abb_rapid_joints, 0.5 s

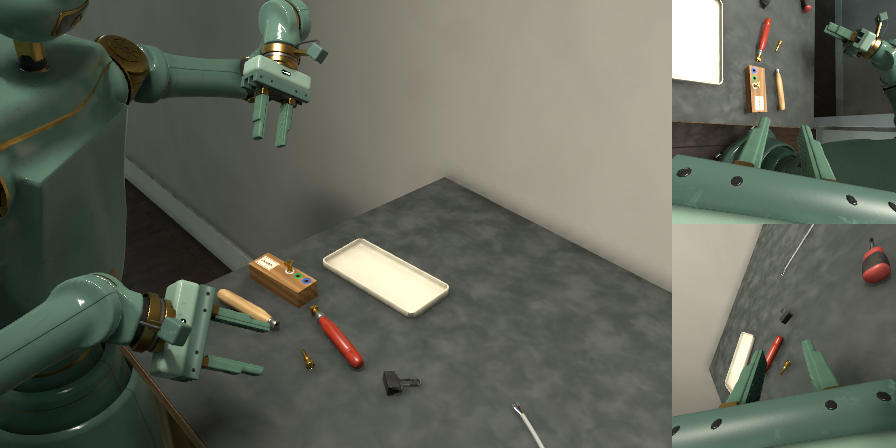R joints 27 72 -17 138 -148 54 61, 518 -249 125, 77 40 -50, 4 -81 -58, 44. L joints 68 52 -26 126 -104 104 -5, 427 149 222, 4 -72 -69, -65 -54 53, 34. Torso joints 206. Camera 774 -886 740, -19 82 -54, 98 21 -2
T_ROB_R: MoveAbsJ [26.5,72.4,-16.8,138.2,-147.7,54.0,61.5], vmax, fine, tool0;
T_ROB_R: g_MoveTo 44.1;
T_ROB_L: MoveAbsJ [67.8,52.4,-25.8,126.0,-103.6,104.0,-5.2], vmax, fine, tool0;
T_ROB_L: g_MoveTo 34.4;
Set_torso [205.6];

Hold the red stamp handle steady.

T_ROB_R: MoveAbsJ [66.3,57.7,-52.1,133.0,-163.4,89.8,70.9], vmax, fine, tool0;
T_ROB_L: MoveAbsJ [68.3,47.3,-30.5,127.2,-109.4,102.7,5.8], vmax, fine, tool0;
Set_torso [204.8];
